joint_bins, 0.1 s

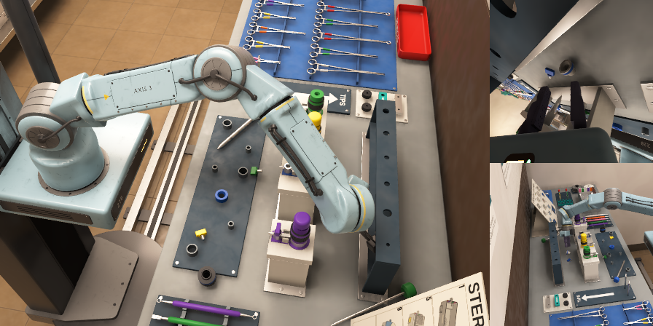R joints -9 64 -41 72 39 96 128, 688 -26 46, 1 52 -85, -40 -78 -48, 33. Torso joints 574. Base. Camera 597 -623 917, -12 62 -77, 98 19 0

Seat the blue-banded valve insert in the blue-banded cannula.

128 128 128 127 129 127 126 118 128 128 128 128
